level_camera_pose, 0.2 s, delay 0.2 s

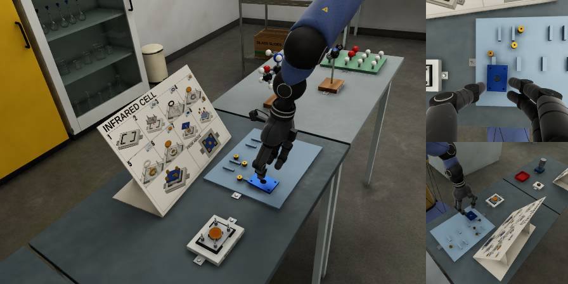R 95 613 742, -18 98 8, 62 6 78, 44, tips 0 -34 177, 15 33 178, -15 32 178. Camera 684, -6 57 82, 100 10 0
R524653435482598508562506578044t500500500i500500500m500500500

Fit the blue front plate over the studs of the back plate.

R524656435489599508561500580044i500499500
